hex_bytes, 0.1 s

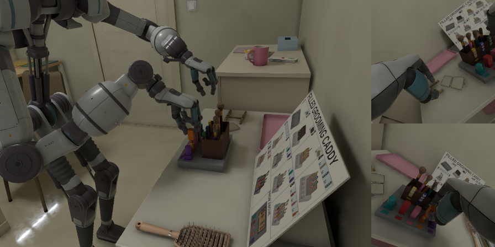R -12 408 793, 17 98 -7, 92 -18 -35, 5, tips 21 40 153, 24 75 154, 9 55 79. L 73 376 1093, 20 97 -11, -86 22 46, 13, tips 21 -35 153, 23 -82 155, 9 -54 92. Base. Camera 528, -3 44 90, 100 7 0

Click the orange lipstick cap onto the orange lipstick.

7FB7F681480F7F77FFFFF800800800800800800800800800800800800800800800E3F800800800800800800800800800800800800
